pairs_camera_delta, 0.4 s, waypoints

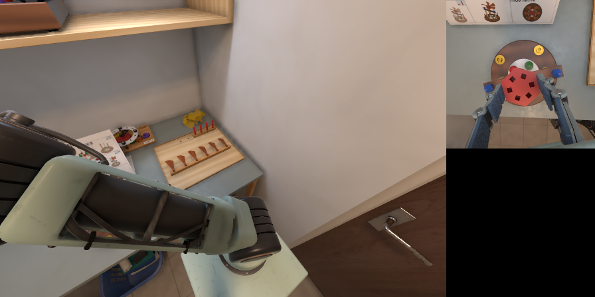R -515 166 558, -15 55 82, 68 -55 49, 60. Base. Camera 789, 0 -67 -75

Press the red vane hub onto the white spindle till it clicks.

position x=-1 y=+7 z=+8 rotation rx=+0.0 ry=-0.1 rz=+0.0 grip=-12 | base forward=+0 left=+0 turn_left=+0.0
